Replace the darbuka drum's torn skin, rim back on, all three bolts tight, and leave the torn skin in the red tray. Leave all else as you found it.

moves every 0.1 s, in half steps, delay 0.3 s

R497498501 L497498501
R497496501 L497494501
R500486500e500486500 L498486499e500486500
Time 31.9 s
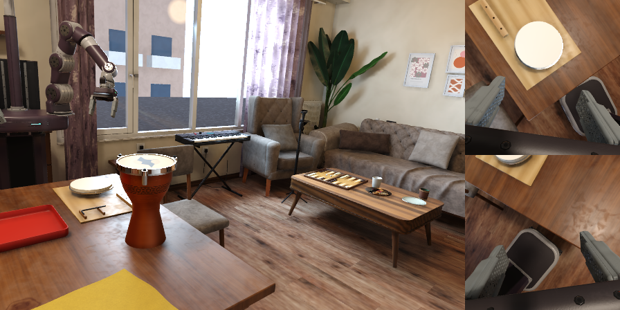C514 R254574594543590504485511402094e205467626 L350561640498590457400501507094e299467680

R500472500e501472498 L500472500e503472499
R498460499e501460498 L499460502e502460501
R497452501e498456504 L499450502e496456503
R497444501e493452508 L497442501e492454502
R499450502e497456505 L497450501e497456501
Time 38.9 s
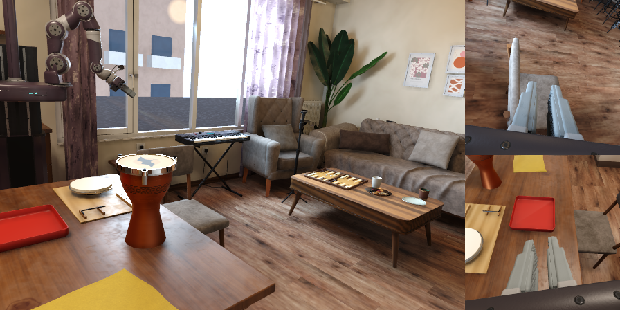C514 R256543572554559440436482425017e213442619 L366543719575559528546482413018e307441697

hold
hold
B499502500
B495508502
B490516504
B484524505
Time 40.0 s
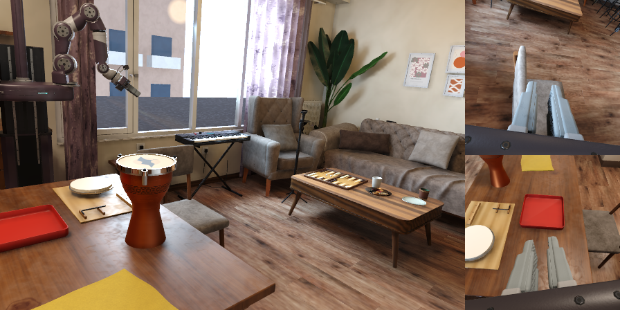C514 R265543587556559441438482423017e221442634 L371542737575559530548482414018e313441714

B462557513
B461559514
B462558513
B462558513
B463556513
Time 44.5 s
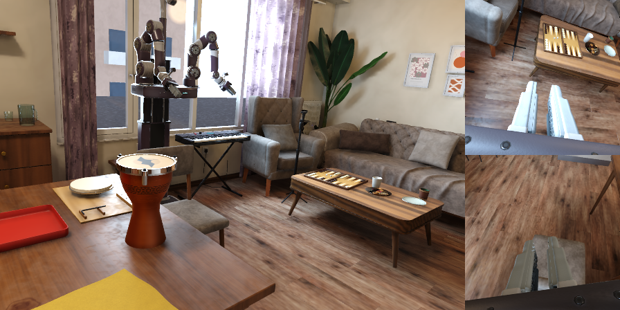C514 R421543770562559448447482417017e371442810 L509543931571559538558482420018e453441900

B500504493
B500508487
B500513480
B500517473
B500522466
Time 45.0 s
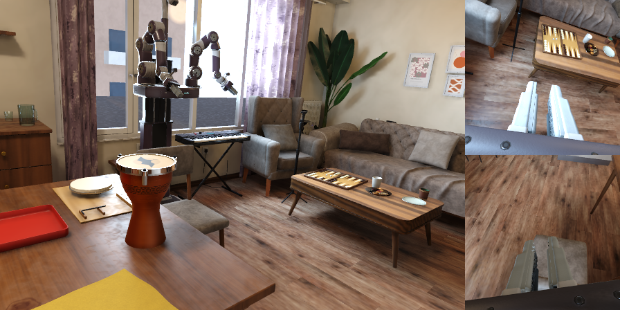C514 R421543770561558447446482418017e373442813 L512542930572559537556482419018e457441902

B501527459
B502531453
B502533447
B502537442
B502541437
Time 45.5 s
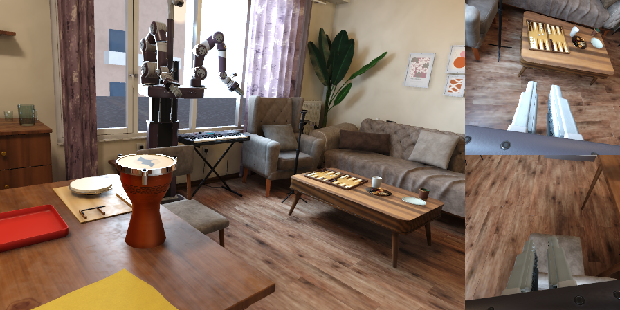C514 R418543774554558439436482426017e376442822 L529542920576559527545482413018e471441899

B502544432
B503546428
B504549424
B504551420
B504552418
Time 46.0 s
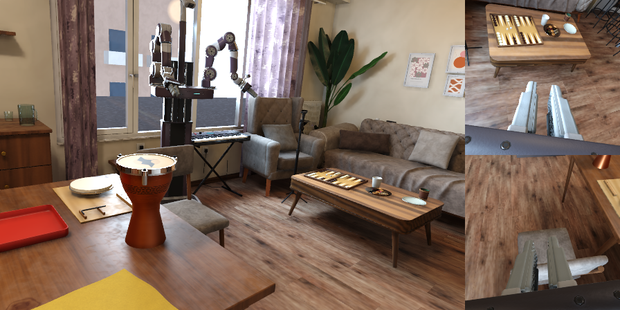C514 R413543781538558428420482443017e383442837 L555542896580559509523482404018e493441889

B504553417
B504555415
B504555414
B504556412
B504555414
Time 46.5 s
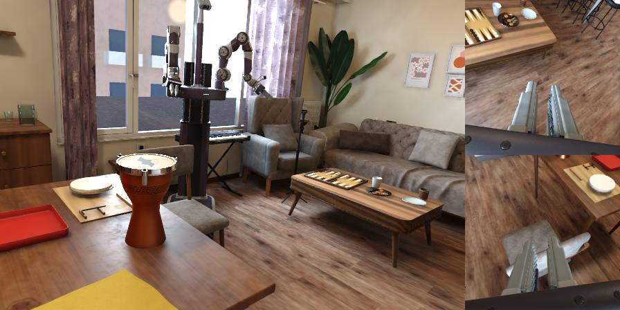C514 R409543790515558420406482470017e397442853 L580542858579559484494482402018e518441870

B504556414
B505555416
B504552419
B504551420
B503549423
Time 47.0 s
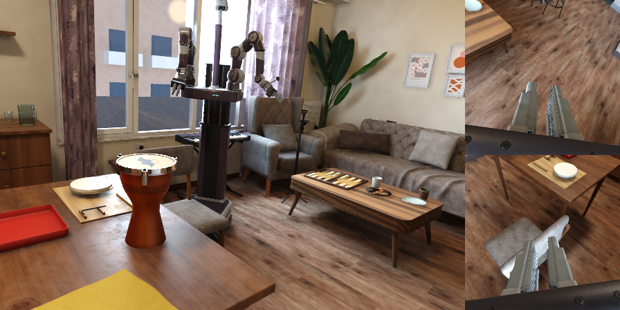C514 R408543801489558420402482500017e417442864 L592542812570559460463482409018e537441842

B503547427
B503543432
B503541436
B502538441
B501534447
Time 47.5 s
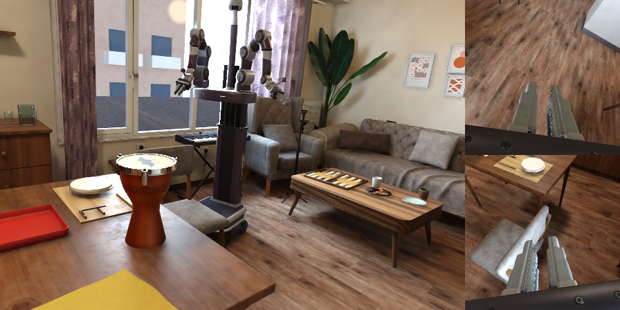C514 R410543810467558426406482527017e436442868 L590543770556559443440482422018e545441814

B501531452
B501527459
B501522466
B501518472
B501513479
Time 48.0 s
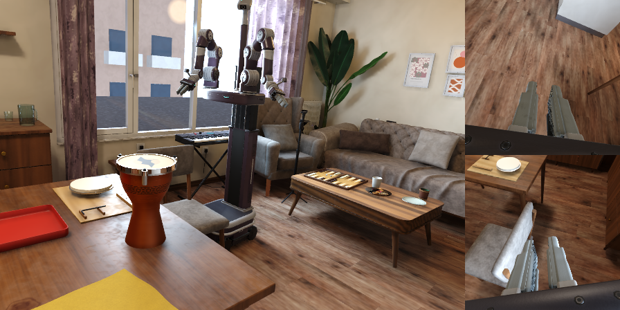C514 R413543816454558433412482545017e449442868 L582542742545559433426482435018e546441795

B500509486
B500504493
B500503498
B500507500
B500513501
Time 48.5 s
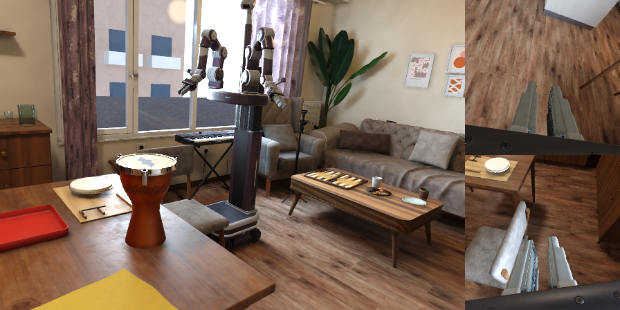C514 R414543818449559437416482551017e454442868 L577543733540559430422482441018e546441787

B500520501
B500526500
B500532500
B500538500
B500543500
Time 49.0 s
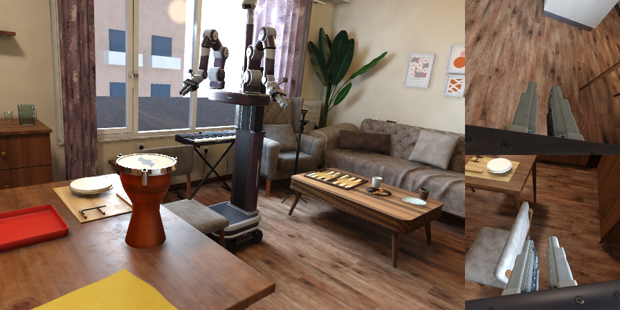C514 R419543812449558437416482551017e459442862 L582542727540559430422482441018e551441781

B500548500
B500553500
B500557500
B500561500
B500564501
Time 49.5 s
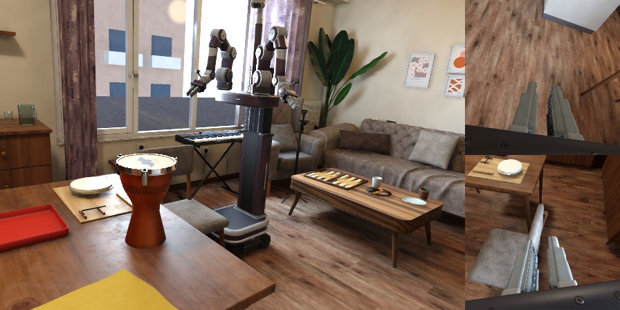C514 R435543795449558437416482551017e475442844 L598542710540559430422482441018e567441764

B500567501
B500569500
B500570500
B500571500
B500572500
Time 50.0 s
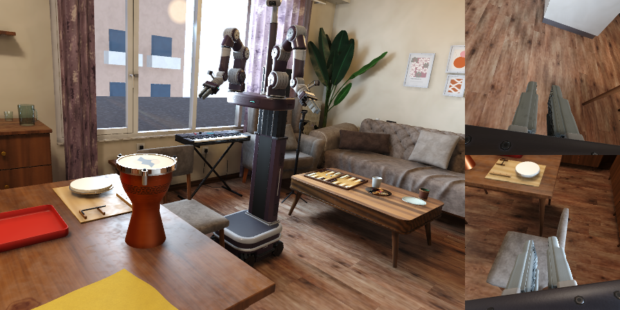C514 R458543769449558437416482551017e498442818 L621542684540559430422482440018e590441738

B500572500
B500571500
B500569500
B500567501
B500565501
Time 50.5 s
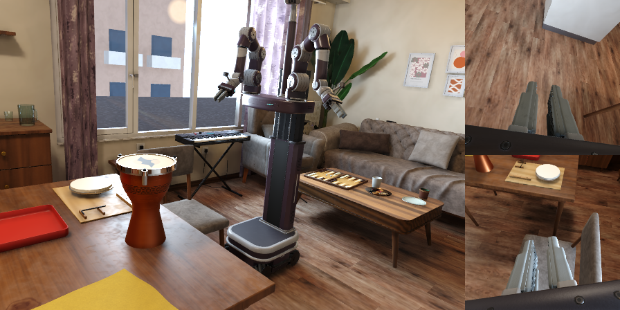C514 R484543740449559437416482551017e523442790 L647543656540559430422482440018e616441710

B500561500
B500558500
B500553500
B500549500
B500543500
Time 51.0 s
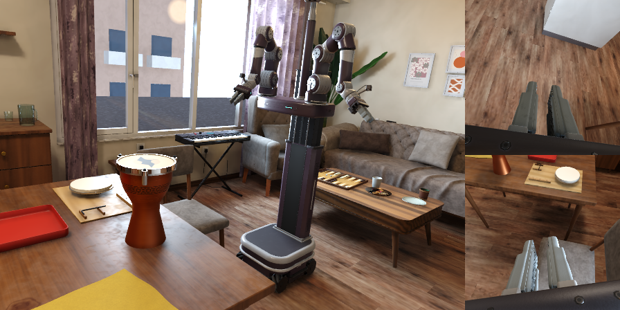C514 R507543715449559437416482551017e546442766 L670543631540559430422482440018e638441686

B500538500
B500533500
B500527500
B500521500
B500514500
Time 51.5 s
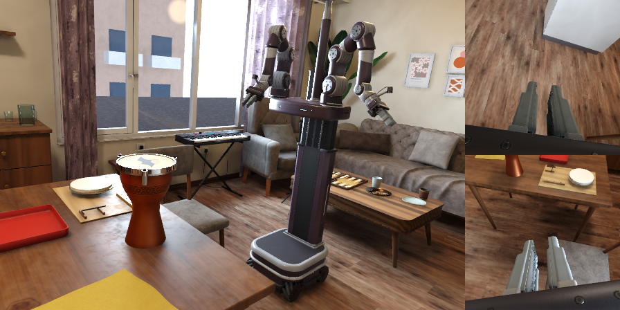C514 R522543699449559437416482551017e561442749 L685543615540559430422482440018e653441669

B500507500
B502504500
B507509500
B515518501
B524528501
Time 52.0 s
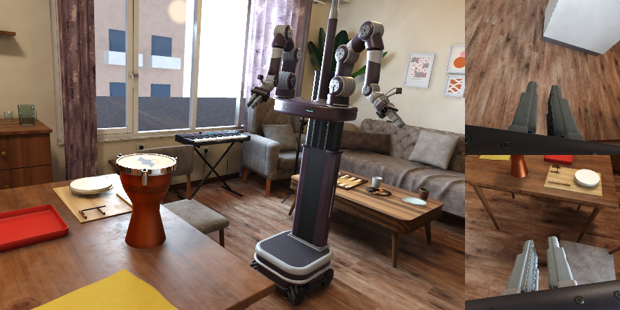C514 R526543694449558437416482551017e565442744 L689542610540559430422482440018e658441664

B532535501
B537542501
B541546501
B543548501
B543549501
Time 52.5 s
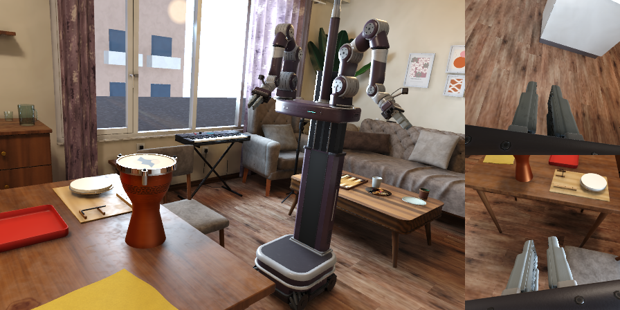C514 R526543673450558436415482550017e566442723 L690542589540559430422482440018e658441643

B540547501
B537542501
B532536501
B525529500
B517520500
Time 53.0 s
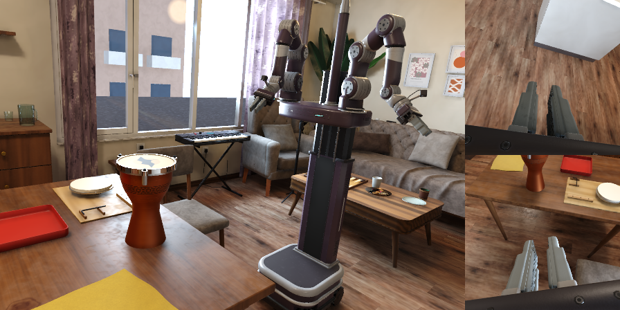C514 R527543639450559436415482550017e566442690 L691543556540559431422482440018e659441611

B509510500
B505502500
B509500500
B517499500
B526500500
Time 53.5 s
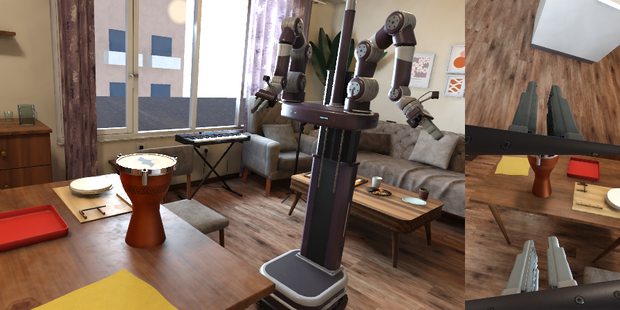C514 R527543627450559436415482550017e566442678 L691543544541559430422482440018e659441599

B535500501
B543500501
B549500500
B555500500
B561500501
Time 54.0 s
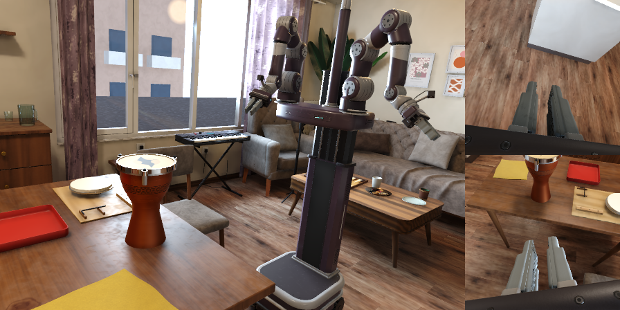C514 R516543617450558436415482550017e555442667 L680543534540559430422482440018e648441588

B564500501
B568500501
B571500501
B571500500
B571500500
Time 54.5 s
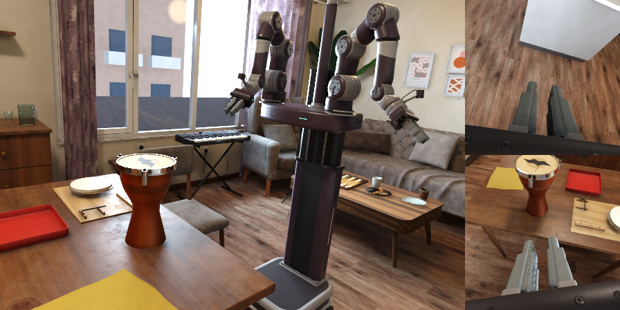C514 R493543595450558436415482550017e532442645 L657542513541559430422482439018e625441567

B570500501
B568500501
B564500500
B561500500
B556500501
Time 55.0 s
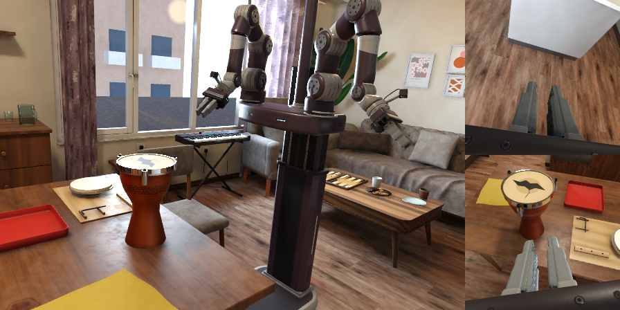C514 R465543569450559436415482549017e504442620 L630542487541559431423482439018e598441541

B550500501
B543500501
B535500500
B527500500
B519500500
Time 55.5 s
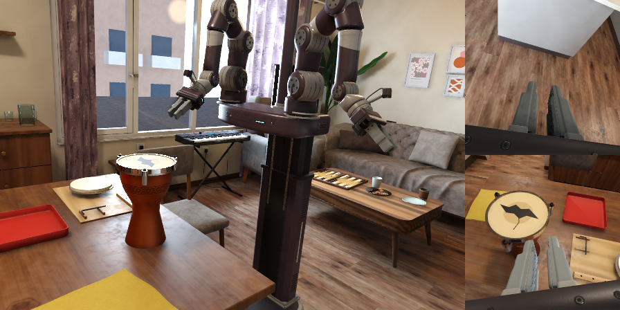C514 R444543549451559436415482549017e484442601 L609543468541559431423483439018e577441522

B510500500
hold
hold
hold
hold
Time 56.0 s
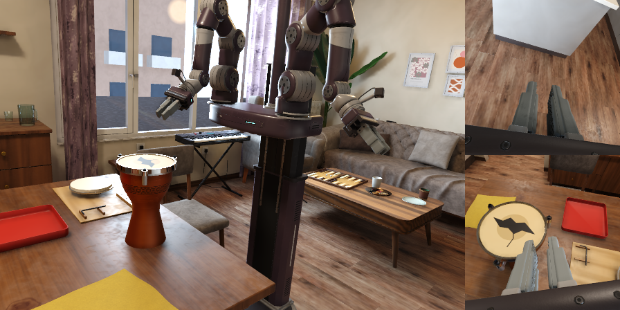C514 R438543544451559436415482549017e477442595 L603542462541559431423482439018e571441516

hold
L482498495500506500500
L464498491500512500500
L434500484500522500500
L403500476500532500500
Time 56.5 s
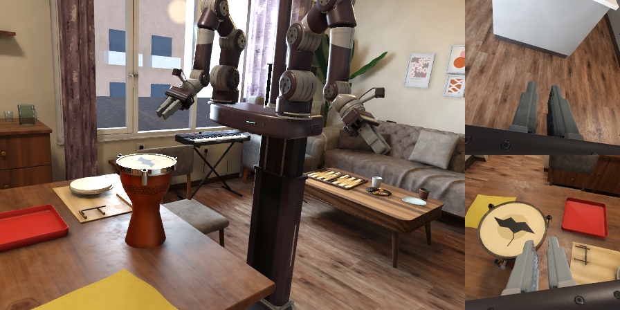C514 R438543544451559436415482549017e477442595 L602542462540559430422482440018e571441516

L374500471500542500500
L353500472499548502500e453500502
Re503502504 L344500480499552502500e450504507
L345498492499552502500
L342498504499554502500
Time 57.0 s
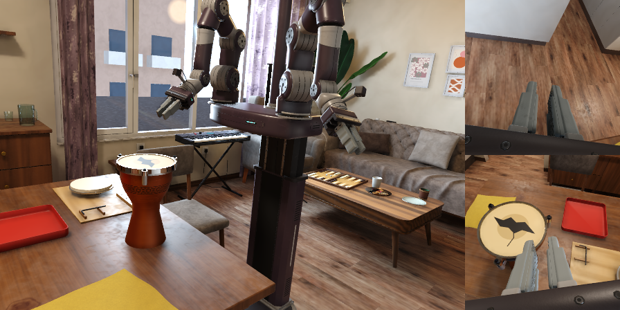C514 R439543544450559436415482549017e478442595 L575543455518559421408483466018e561441515

L345498515499554502500
L347498529499554502500
L349498542501552503500
L355500559501552503500
L364500573501554503500
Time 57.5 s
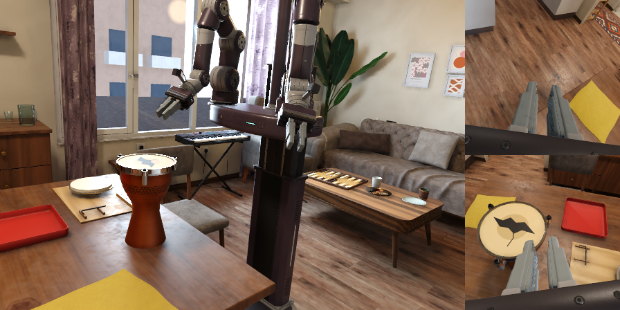C514 R438543544450559436415482549017e478442595 L534543457481559421402483510018e548441517

L377498590501554503500
L388498603502552501500
L406498604502548501500
L426498592501542503500
L448500569501532503500
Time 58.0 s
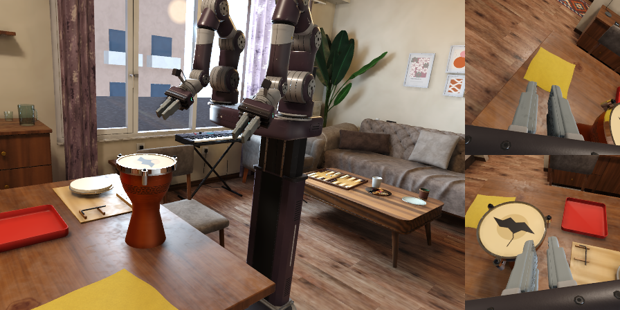C514 R438543544450559436415482549017e478442595 L500543477449559438416483552018e538441524

L466500545502522501500
L484500521
L496498507
L501498503499502502500
hold
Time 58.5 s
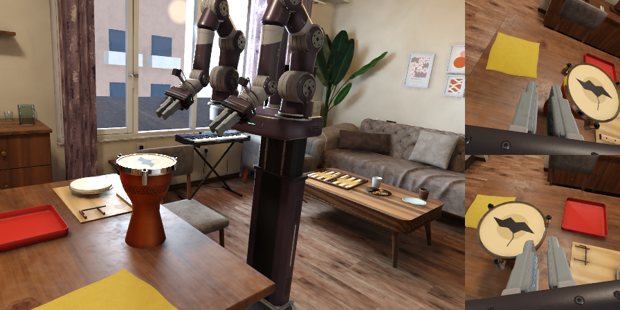C514 R438543544451559436415482549017e478442595 L487543492436559452431482570018e535441528

hold
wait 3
L503500499
hold
hold
hold
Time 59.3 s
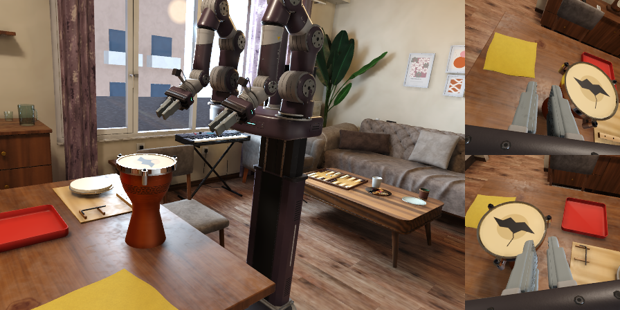C514 R438543544451559436415482549017e478442595 L487543493435559452432482571018e535441528

B504499498
B515497492
B527494486
L489502494501500498500 B530494485
B522496489
hold
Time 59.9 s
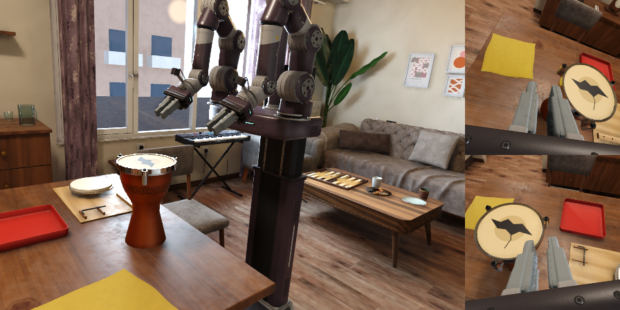C514 R434542544449558437416482551017e473442593 L482542491433558453433482572018e528441525

hold
hold
R512500502503498499500 L503500504501500498500 B500500500
R500510488506496494500e490496485 L480510491507502492500e493502496
R502518480510494490500e493496492 L466518488510504485500e491496495
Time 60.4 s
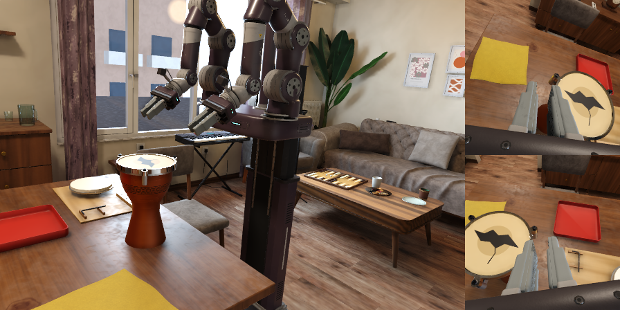C514 R428542543448558438417482553017e469442592 L474542489433559455435482574018e523441523

R515520481516492488500e499490486 L465522492513504480500e496494498
R534522484522488485500 L464526499516504475500
R544524486526486482500 L466526499518504471500
R544526483526484482500 L462528499521506470500
R539526478526484482500 L458530497521506470500
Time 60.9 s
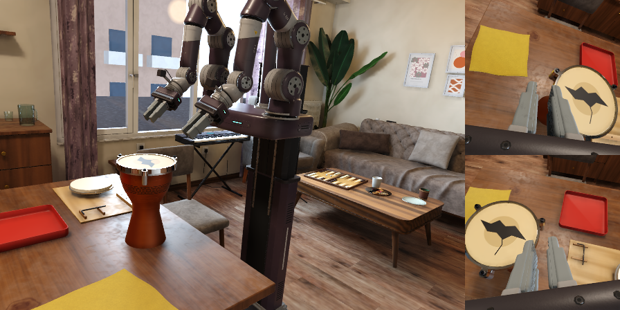C514 R431547539457570442412484545017e467440588 L466548487441572462434485574018e519440521

R537526479528484483500 L457530495519504469500
R538526480529484481500 L457528495517504468500
R542526482528484483500 L458526497517506468500
R544524483529484484500 L459526500519504469500
R544524483530486487500 L459526500519504469500
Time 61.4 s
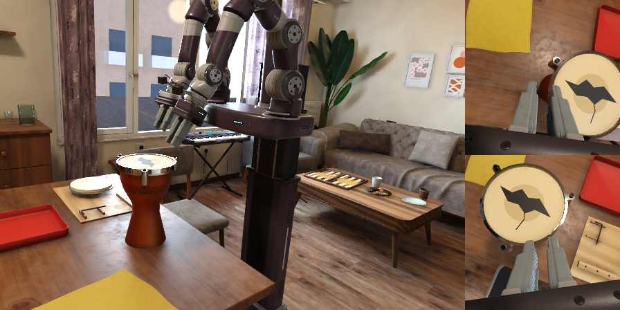C514 R441554534477588458405489529017e468440582 L456556485464591479434491574018e508444516

R542524482530486487500 L460526498517504468500
R544526483530486487500 L467522498515504472500
R541522484529486489500 L473518499513502477500
R537518486525486491500 L482512499509502484500
R531516490521490491500 L490508501505502491500
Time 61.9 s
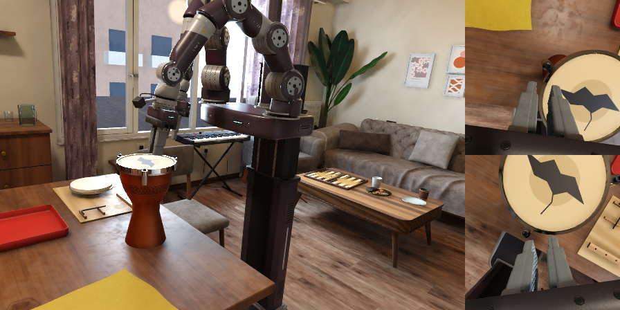C514 R451561529492598482401495514017e468443571 L445562484491599495434498576018e493455510

R522510494515494494500 L496502503
R513506498509496496500
hold
R502500501 L502498501500500500500
hold
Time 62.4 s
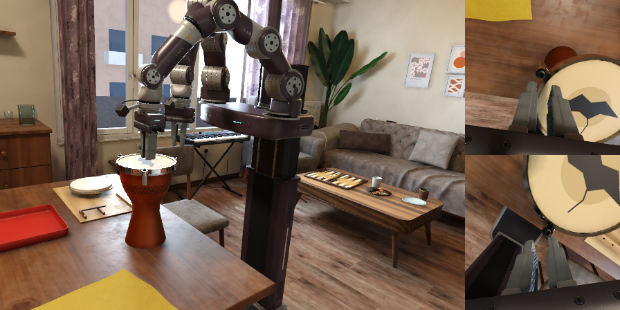C514 R458565526499600499400499506017e469448562 L442565483499600500435500576018e488460508

hold
hold
R502498501 L501498503
hold
R504496502 L500498504
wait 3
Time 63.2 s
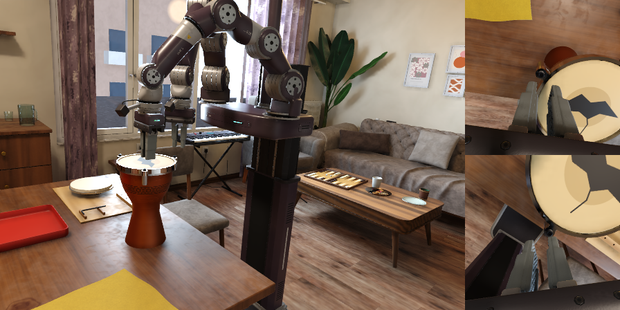C514 R458565526500600499400500505017e469448562 L442564483499600500435500576018e488461508

R496510500 L499508497
R491520500500502500500 L498518495500498500500
R488532498501504498500 L497530489501498498500
R486538497501504498500 L495534488501498498500
R489530499 L496528491
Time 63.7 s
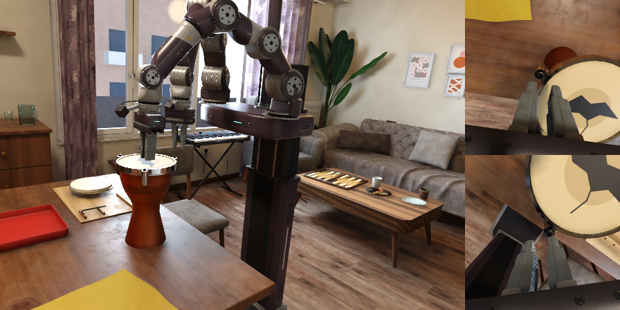C514 R457567526500600499400500506017e468450560 L441566483499600500435500576018e487462507

R496518500499502502500 L499516497
L504506502
hold
R503498504500500500500
hold
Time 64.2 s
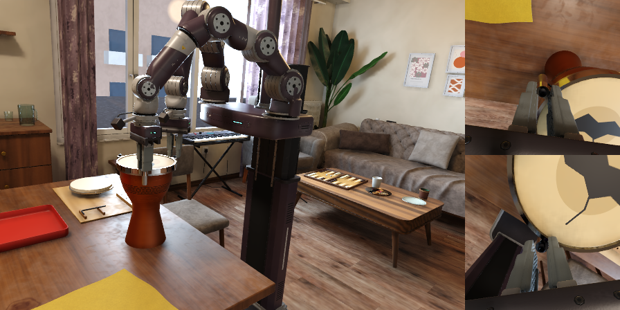C514 R455574525500600500400500508017e465454556 L440573481500600501434500575018e484467505

R500500500500500500483 L500498500500500500483
hold
L501498503
hold
R501498503500476500500 L502498501500474500500
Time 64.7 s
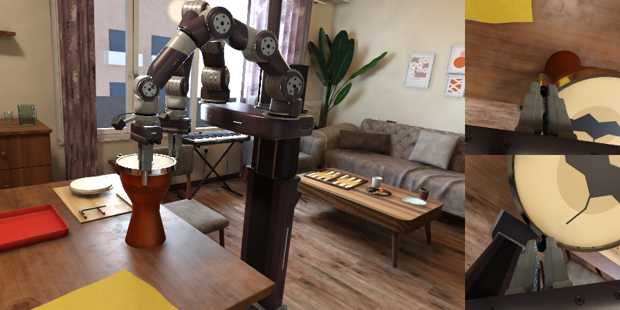C514 R455574525500600500400500508008e465455556 L440573481500600501434500575008e484467505

R501498503500432500500 L502498501500430500500
R502498501499398502500 L502498501500400500500
R502498501499388502500 L502498501500388500500
R502498501500386500500 L502498501501386498500
R502498501502386501500 L502498501501386498500
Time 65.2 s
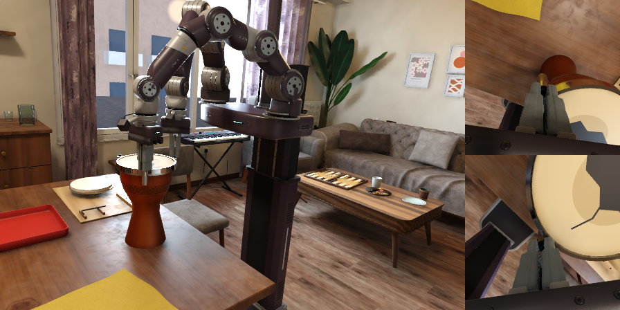C514 R455574525500600500406500466008e465455556 L440573481500600500409500541008e484467505

R502498501501386503500 L502498501501386498500
R502498501499388502500 L502498501501388498500
R502498501500388500500 L504498502501388498500
R502498501500388500500 L504498502501388498500
R502498501500386500500 L504498502501386498500
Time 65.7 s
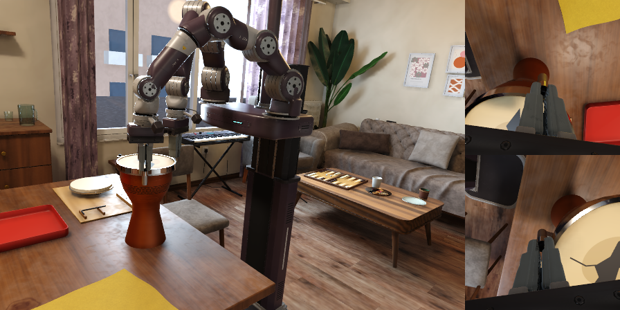C514 R455574525499600500482500402008e465454556 L440573481500600500419500441008e484467505

R502498501499386502500 L504498502501386498500
R502498501499386502500 L504498502501386498500
R502498501501386503500 L504498502501386498500
R502498501501386503500 L505498503501386498500
R502498501500386500500 L505498503503386499500
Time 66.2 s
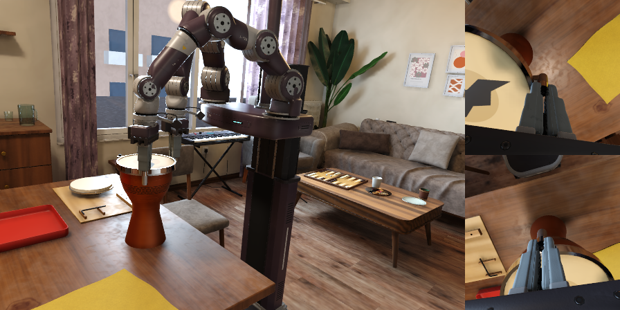C514 R455574525500600500576500435008e465454557 L440573481499600499510500400008e485467505

R502498501500388500500 L503498504503388499500
R502498501499386502500 L503498504503386499500
R502498501499388502500 L503498504501388498500
R502498501499388502500 L503498504501388498500
R502498501499386502500 L502498505503386499500
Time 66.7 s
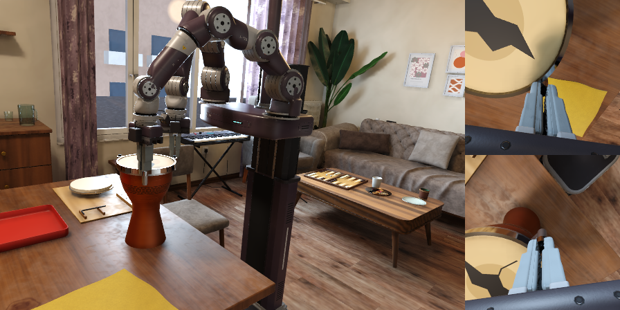C514 R455574525500600500594500534008e465455557 L440573480500600499591500459008e485467505

R502498501499386502500 L502498505502386501500
R502498501499386502500 L502498505500386500500
R502498501499386502500 L502498505501386498500
R502498501499388502500 L500498504503388499500
R502498501500386500500 L500498504502386501500
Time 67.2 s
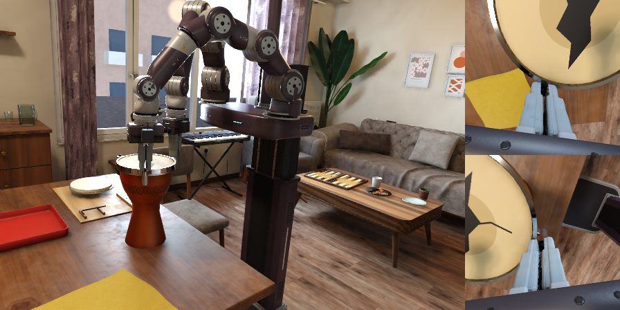C514 R455574525500600500518500598008e465455557 L441573480500600499582500558008e485467505

R502498501500386500500 L500498504500386500500
R501498503500388500500 L501498503501386498500
R501498503497412501500 L501498503501412498500
R501498503498456499500 L501498503500456500500
R502498501500488500500
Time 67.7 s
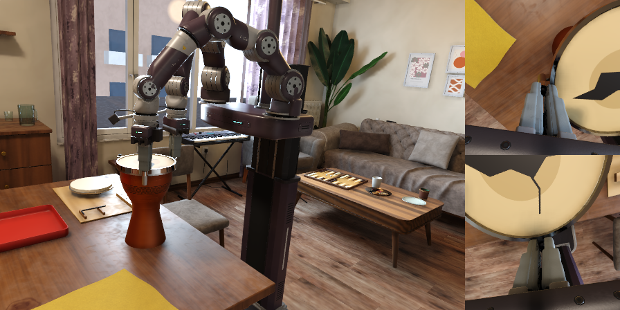C514 R455574525500600501424500566008e465455557 L441573481500600500491500600008e485467505

hold
hold
hold
R502498501500548500510 L501498503500546500510
R502498501500594500500 L501498503499592502500
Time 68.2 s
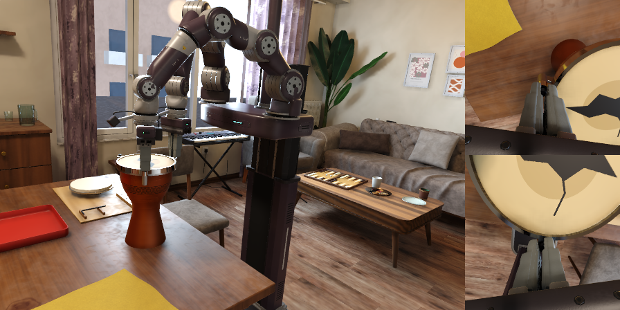C514 R455574525500600500413500549008e465455557 L441573481500600500472500596008e485467505

R501498503498612499500 L501498503499612502500
R501498503498612499500 L502498501500614500500
R501498503500614500500 L502498501500614500500
R502498501501614498500 L501498503499614502500
R502498501501614498500 L501498503499614502500
